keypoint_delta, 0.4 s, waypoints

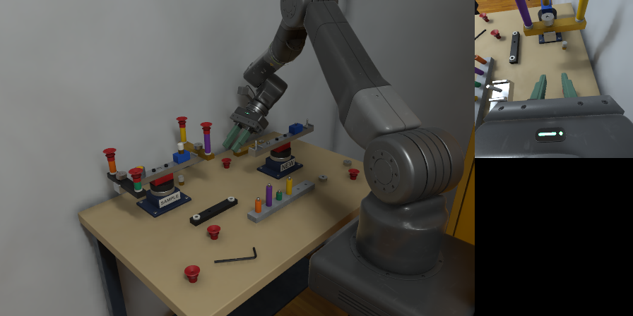R -29 491 1081, -59 64 -50, -66 -1 75, 30. Base. Camera 1380, -1 44 90, 100 2 0

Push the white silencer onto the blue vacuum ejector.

R403577452459452495468454502 B500500500
